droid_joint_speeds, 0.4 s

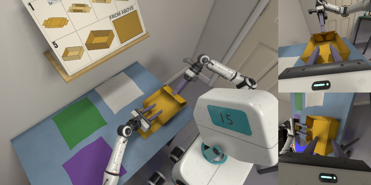R joints 31 78 -17 108 -55 84 31, 391 -269 73, 6 72 -69, -6 -69 -72, 61. L joints 57 34 -63 106 -65 43 -51, 408 -98 69, -8 -96 -26, -100 9 -1, 45. Torso joints 192. Base. Camera 183 332 969, 36 -41 -84, -73 -69 2

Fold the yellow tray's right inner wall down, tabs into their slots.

[-0.11, 0.05, 0.04, -0.03, 0.09, -0.07, -0.11, 0.53, -0.02, 0.00, 0.01, 0.00, 0.01, -0.01, -0.01, 0.72, 0.000, 0.000, 0.000, 0.000]
